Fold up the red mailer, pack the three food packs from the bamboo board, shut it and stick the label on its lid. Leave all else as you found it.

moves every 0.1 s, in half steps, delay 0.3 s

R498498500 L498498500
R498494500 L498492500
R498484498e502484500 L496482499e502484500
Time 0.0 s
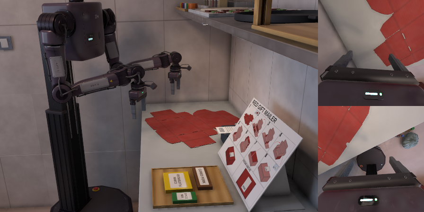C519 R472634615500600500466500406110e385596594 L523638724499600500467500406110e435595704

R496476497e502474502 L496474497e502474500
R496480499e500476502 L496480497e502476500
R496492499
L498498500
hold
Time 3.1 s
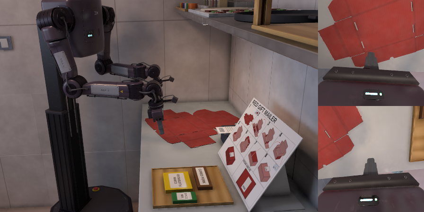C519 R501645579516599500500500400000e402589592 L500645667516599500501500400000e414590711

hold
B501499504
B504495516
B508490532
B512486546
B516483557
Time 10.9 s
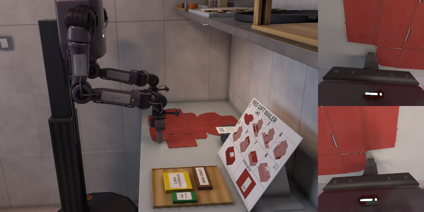C519 R497667602500600500509500400000e412591578 L487667703500600500509500400000e401590687

R497456517 L501456484
R497452525 L499454476
R495456534 L499456465
R496468529 L500468469498500500500
R498504492 L498504509
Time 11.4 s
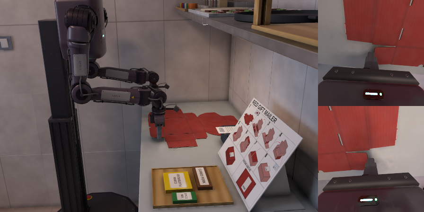C519 R497659605500600499509499400000e412591577 L488660700500600501510501400000e399590690

R503540454 L495540546
R501560463 L497558533
R499556494 L498556502
R495508517 L498510482
R494458530 L500458469
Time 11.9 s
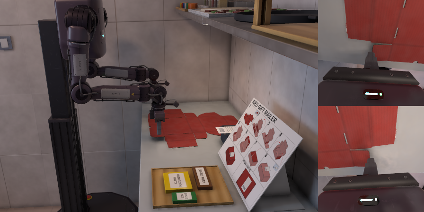C519 R497660602499600499509500400000e412591578 L488661703500600500510500400000e400590688

R493444536 L499444464
R494456540 L500456461
R496466542 L502466459
R496474542 L503472456
R496480542 L503480456
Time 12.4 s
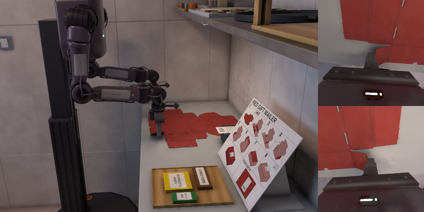C519 R497658608500600500509500400000e412591577 L488658697500600500510500400000e399590690

R493488544 L503488456
R493496548 L502496451
R492504553 L501502447
R492514553 L503514446
R494524550 L504524448
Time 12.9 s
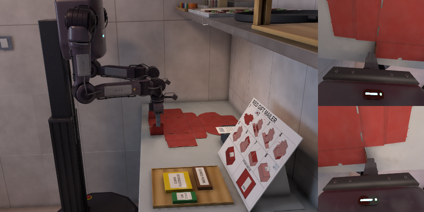C519 R495651621500600500509500400000e416592578 L489652684500600500510500400000e400590694

R496534542 L503534456
R496540531 L502540467
R494544522 L499544476
R495536515 L498534482
R498480509 L500478490
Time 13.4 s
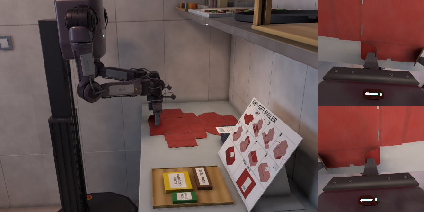C519 R494658634500600499509499400000e421591583 L491659671500600500510500400000e405591692

R503422504 L504422497
R529418494 L529418511
R560444486 L556444525
R582476473500500500500 L575476540
R588500462 L580500551500500500500
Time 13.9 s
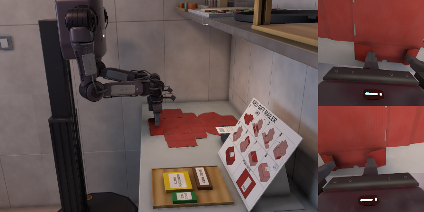C519 R495653637500600500509500400000e424591584 L492654668500600500510500400000e408591694

R587512454501500496500 L577512558501500496500
R580514451500500492500 L570516563500500492500
R574518444500500490500 L564518567500500490500
R574520442502500487500 L563520569502500487500
R576524442501500485500 L563522569503500485500
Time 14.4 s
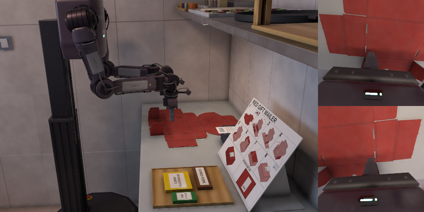C519 R518651628501600500509500400000e437589588 L513651682502600500510500400000e424591690

R578524441501500485500 L563522571504500487500
R576522440502500487500 L566522572502500487500
R571520445502500487500 L560522565502500487500
R542512467 L534512538502500489500
R510500490499500496500 L509500514
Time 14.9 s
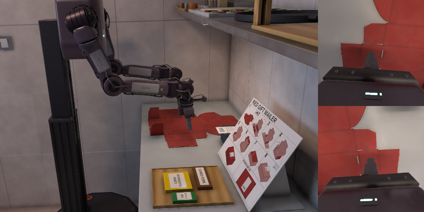C519 R540657612513599501509500400000e449585586 L532658701512599501509500400000e437587691

hold
R493496497 L494496499500500500500
hold
R502504500 L502502500
R507522503 L507522505
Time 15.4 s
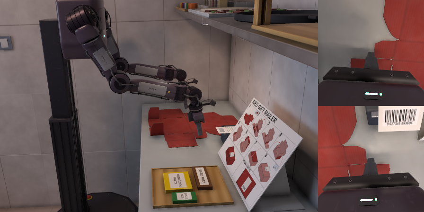C519 R548659606517598502510500400000e452583585 L538660708518598502509500400000e441586693

R509538504 L509538506
R505530505 L505530503
R501512504 L500512498
R496502509 L496502491
R495496513 L497494484
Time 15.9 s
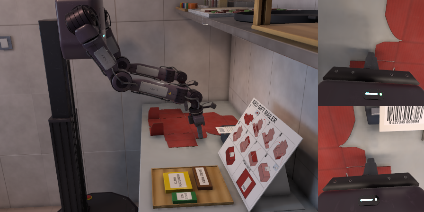C519 R550666607517599501509500400000e457580587 L540666709517599501509500400000e445584693

R495482513 L500480488
R496464509 L500466490
R497454517 L498456482
R495452524 L499452474
R494454532 L499456465
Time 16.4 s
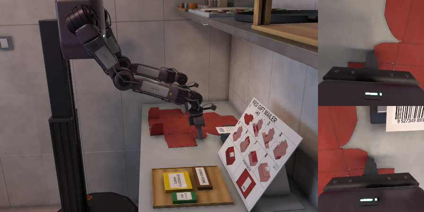C519 R550665609517599501509499400000e457580587 L540665708517598502510500400000e444585693

R495466527 L500468469
R498502490 L498502509
R503540453 L495540546
R502560461 L495560536
R499554494 L497554505
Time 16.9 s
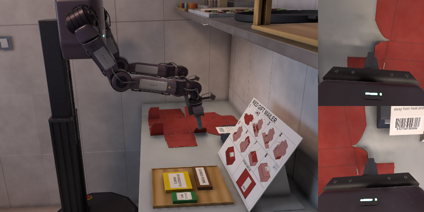C519 R549654614517598501509499400000e454582588 L540654702517598502510501400000e441586692

R495506517 L498506480
R494454530 L500454469
R491442535 L499442464
R491454536 L498456460
R493466538 L502466459
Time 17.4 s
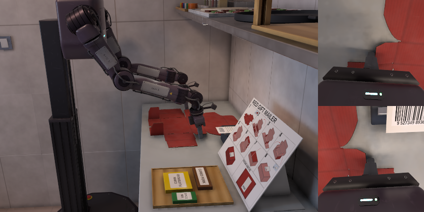C519 R550662610517599501509500400000e455581588 L541662706517598502510500400000e443585692

R496474542 L503472456
R497480544502500498500 L503480454500500498500
R495486544501500494500 L501486455501500494500
R491494547500500492500 L500494451502500491500
R490500553502500489500 L501500447500500490500
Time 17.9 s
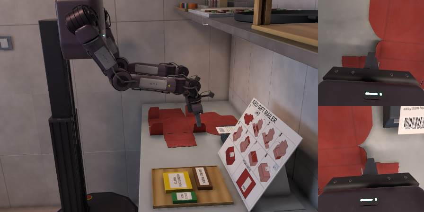C519 R548652620517598501509500400000e454581590 L541653696517598502509500400000e442586690

R492512553502500489500 L503512446500500490500
R493524548500500492500 L502524449500500492500e503496475
R496532540500500492500e516488511 L502534459500500492500
R496538531501500494500e522486506 L501540465501500494500
R496544519e527482511 L499544476
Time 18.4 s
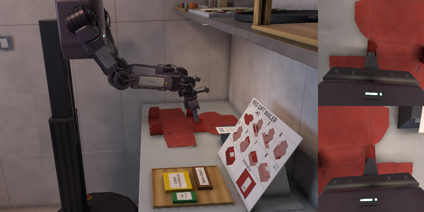C519 R547652634525597502509500400000e453581594 L542653682525597502509500400000e439587686

R495536515e527480511 L498534482
R497478507e506498489 L498478492
R498418498502500500533e489514474 L498422498498498500500
R502410487500500502500 L494424501495486505500
R511430473499500506535 L490456502494474511510
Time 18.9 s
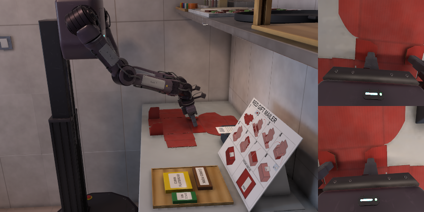C519 R546663643528596502509499400000e457579596 L543663674528596503510500400000e440586682

R518462460499500515500 L493474504493470514507
R518490449498500523500 L493478506491468514513
R516500446498500529500 L486476509492466512500
R511500451497498527500 L478474513493466507523
R502498471499498516500 L472474514493466506500
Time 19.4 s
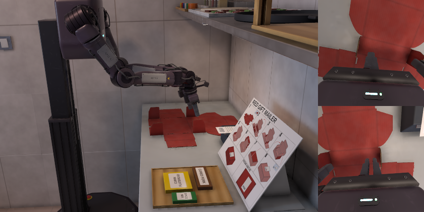C519 R549646637524597502509500400018e457579593 L542649674522597503526497403000e441585682

R496496491 L474478513495468503500
L484486509496482503500
hold
hold
hold
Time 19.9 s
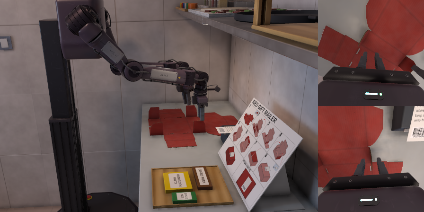C519 R552646628505600501510501400035e466572595 L537643677515599501555493417025e441585683

L498498498
L496498499
hold
hold
hold
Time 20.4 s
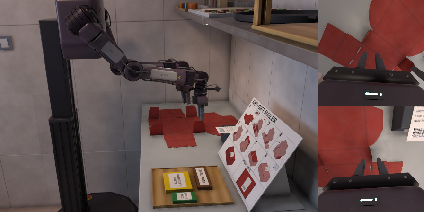C519 R552646628505600501510500400035e466572595 L537642678514599501557493418024e441585683

L498498500500498500500
hold
hold
R496496499
hold
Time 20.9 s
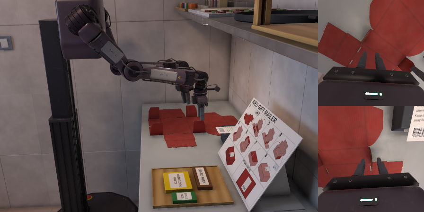C519 R552646628505600501510500400035e466572595 L536642678514599501558493419024e441585683

hold
hold
R496514501498502500492
R496530501498502500483
R494536501500502500500
R494532501
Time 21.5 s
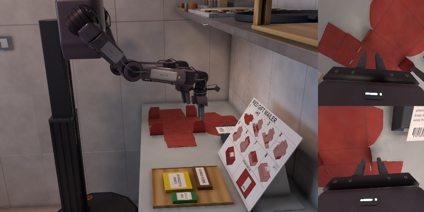C519 R552646628505600501510500400035e466572594 L536642678514599501558493419024e441585683

R496518499500502500500 L498498498
hold
hold
R493498497500500498482
hold
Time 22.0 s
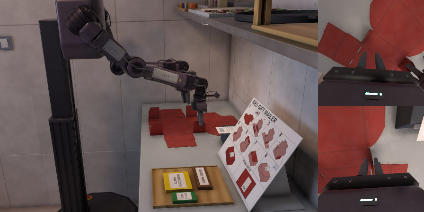C519 R552655628505600500508500400018e469569596 L536642678514599501558493419024e441585683

hold
hold
hold
hold
hold
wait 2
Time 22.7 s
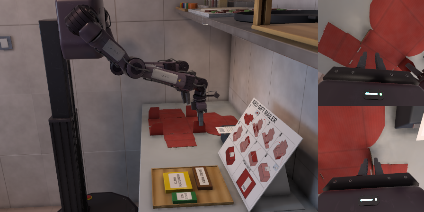C519 R552655628505600500508499400018e469569596 L536642678514599501558493419024e441585683

hold
R496496499500500498500 L496498501
R492494500502500487500 L493498506500488500500
R485490499503500475500 L487498509498476500500
R479488498503500467500 L483498507496472501500
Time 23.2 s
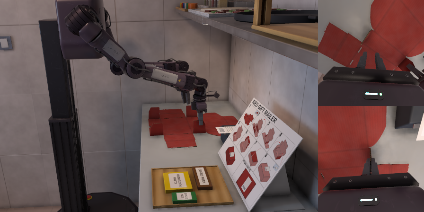C519 R552655628506600500508499400002e469569596 L536642678514599501558493419024e441585683

R478488500503500463500e434550444 L484498509496470501500
R478488502500500461500e445536440 L486498511496468501500
R480492502500502461500 L486500511496468501500
R478494504498504460500 L484500509496468501500
R479496506494506460500 L484500509496466501500
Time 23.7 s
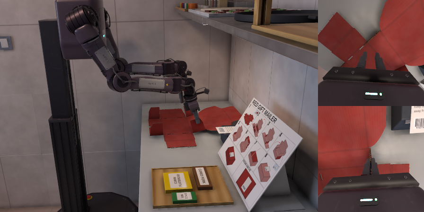C519 R547651628535594501507499400002e450584583 L533642680513599501577491437024e440586684

R479498506492506461500 L484498511496466501500
R478498504490508461500 L484498511496468501500
R478498504492508461500 L484500511496468501500
R478498502492508463500 L484500511496468501500
R478500500494506460500 L484498511496468501500
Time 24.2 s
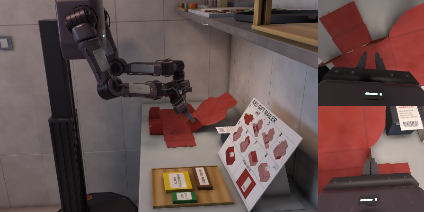C519 R541650629565575494500492400002e446586571 L529642683512599501593490465024e438587684

R478502500500502459500 L484498511496468501500
R477502498502500459500 L484500511496468501500
R479504496502500461500 L484500509496468501500
R483502497502500471500 L487512507497476507500
R492500500499500486528 L495530503498490513500
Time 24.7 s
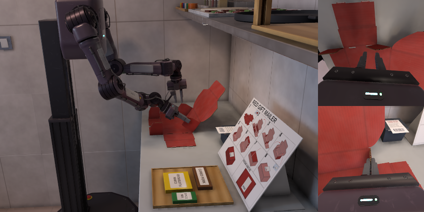C519 R536651630586550489493491401002e445586574 L525643686511599501599489493024e437587684

R498500498 L500530500500498512500
hold
hold
hold
R498498500500500500500
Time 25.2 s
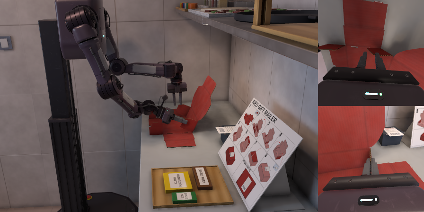C519 R534651630593535489491493401002e443587579 L524647687503600501600496508024e441586682

hold
hold
R498498500500500500507 L494504499
R477494497502498500500 L490506500
R444488487504494499503 L485506499499500504500
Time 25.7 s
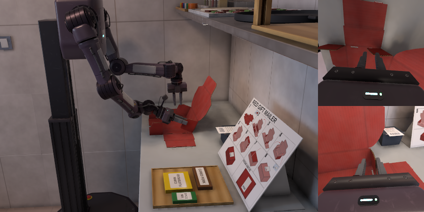C519 R534651629593535489491493401030e442588579 L524647687504600501600496508025e441586682

R425488482504490497500e475502438 L479508498499500506500
R421490481505488497500e478498439 L479508498499500506500
R421496483505486495500e473496446 L484506499
R420502486507484493488e471496457 L490504500
R421510493506488489500e459504480 L494504501500502502500
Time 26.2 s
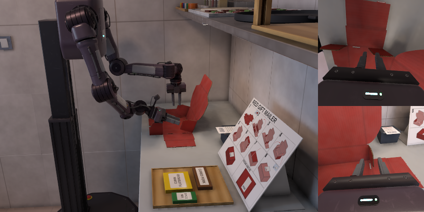C519 R519649626594535497498496400040e437588567 L521648687501600500600499508025e440586683

R425520501504494487500e441514512
R446518505502496489500e449512520
R476506503
hold
R500500500
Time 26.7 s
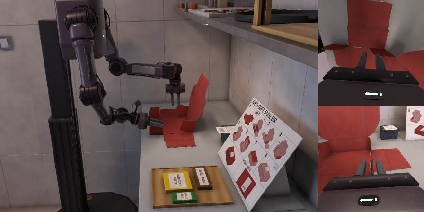C519 R500652625596527507507500400028e427589562 L521648687501600500600499508025e440586684

L496502499
hold
hold
hold
hold
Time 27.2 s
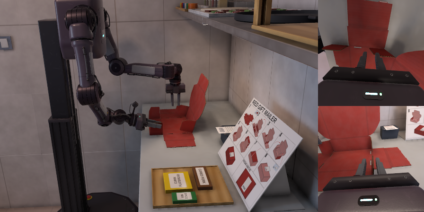C519 R499653625596526508508500400028e424589563 L521648687501600500600499508025e440586684

R498500500
R500502500
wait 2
R498498502500502500500
R495498503
R493500504500504500500
Re488504511
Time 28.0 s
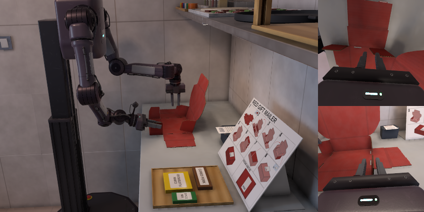C519 R499653625596526508508500400028e424590564 L521648687501600500600499508025e440586684

hold
hold
R498500500500500500472
hold
hold
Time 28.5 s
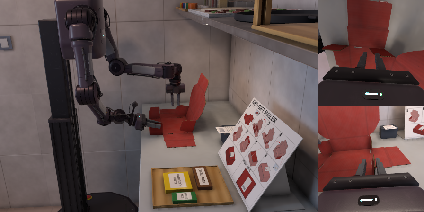C519 R498653625596526505505500400028e422590565 L521648687501600500600499508025e440586684

hold
hold
hold
hold
R500498500
R502498500498500502500
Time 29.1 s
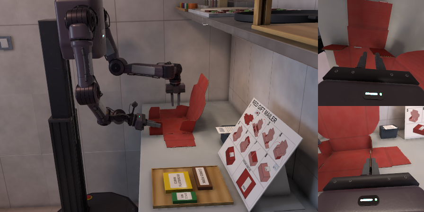C519 R498653625596526505506500400003e422590565 L521648687501600500600499508024e440586684

R508500500499500515500
R514500499499500527500
R516500501498502533500
R516502501497502535500
R516502501497500537500
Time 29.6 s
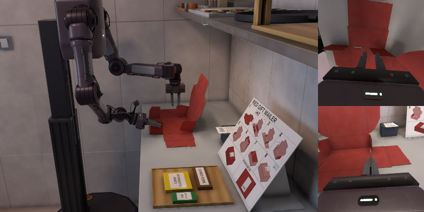C519 R500653625593536506506500400003e424589560 L520648687501600500600499508025e440586684

R516504501497500537500e524490477
R516506501497502535500e523490483
R515508501497502535500
R515508501497502537500
R515510501497502537500
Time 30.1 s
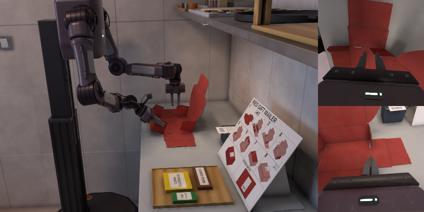C519 R505653626576565505506500400003e429586553 L520648687500600500600499508025e440586684

R515510501497502535500
R513512502497502535500
R513514502497502535500
R512514500497502535500
R510516500497502535500
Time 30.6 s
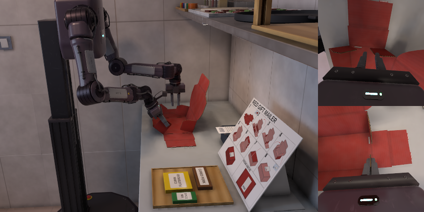C519 R509655626549587503506500400003e427587556 L521648687501600500600499508024e440586684

R510516500497502535500
R508518498497500535500 L496504501
R506520499497500533500
R506520499497500533500 L490510500500502502500
R504522499497502535500 L484514499500504502500
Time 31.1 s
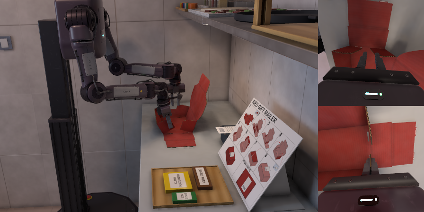C519 R513658626517599501506500400003e428591577 L521648687501600500600499508024e440586684

R504522499497500535500 L479518498
R502520500496500531500 L481520498
R500514500498500519500 L487520498
L494520499
hold
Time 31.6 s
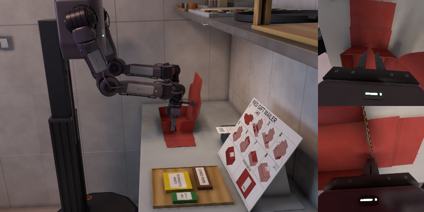C519 R515662626484599499506500400003e443586592 L517650687500600500600500506024e437587683

hold
hold
R496506499500500500528 L494518499498500502497
hold
hold
hold
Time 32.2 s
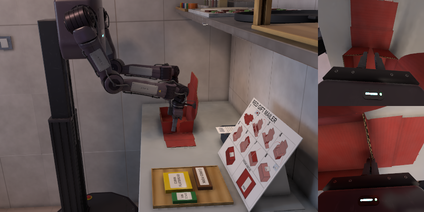C519 R515662626481598499506500400003e445585593 L517651687501600501600499506022e436587682

R498506500 L496514501
hold
hold
hold
Le494502499
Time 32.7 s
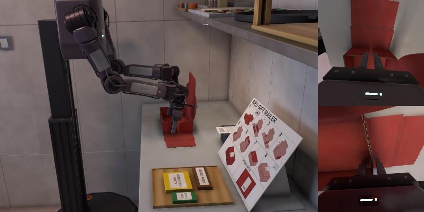C519 R514663626481598499506500400031e445585593 L517651687500600500600500506017e436587682

hold
Le489504504
R500480500500500492500 L498516500
R500444500500500478500 L498522502
R500426492502500469508 L500526502
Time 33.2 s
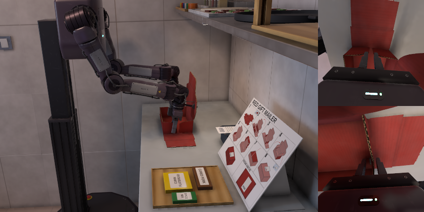C519 R515663626481598499506500400031e445585593 L517651687500600500600500506017e435588684

R504432477504500471500 L502530502
R512452457504500479530 L502532502
R520474435504500489500
R525498420506500499527 L502530502500502502503
R526522415507500503500 L502530502500502502503
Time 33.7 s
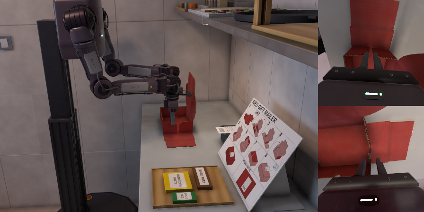C519 R514647623504600501506501400040e431590584 L517652687500600500600500507014e436587683

R525542422505500505500 L502530502500502502503
R525564430502500508500
R523556451500500508500
R512526477 L502528502500500500504
R504506497500500500500
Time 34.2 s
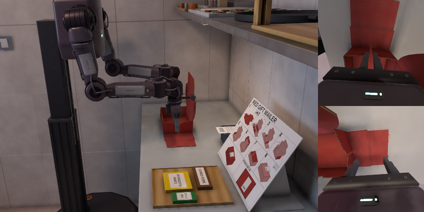C519 R520652601504600507506506400074e431590583 L517652687500600501600500506013e436587683

L496526503
hold
hold
R502500502
hold
